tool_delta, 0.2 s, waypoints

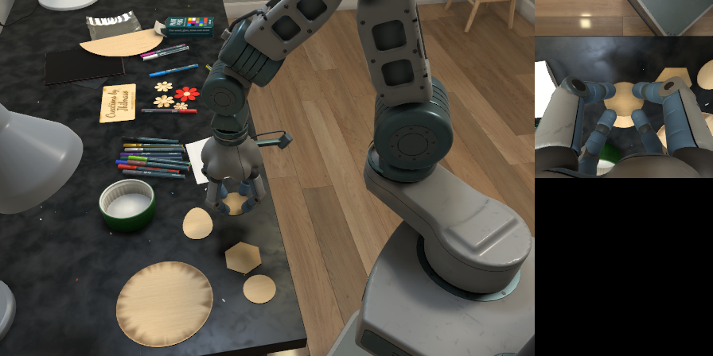R -56 688 622, 0 100 0, -57 0 -82, 39, tips 0 -29 158, 29 0 158, 0 29 158, -29 0 158. Camera 760, 1 71 70, 100 -1 0

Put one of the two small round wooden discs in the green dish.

R441534486500500500485t500517493i475500488m500475488r525500488
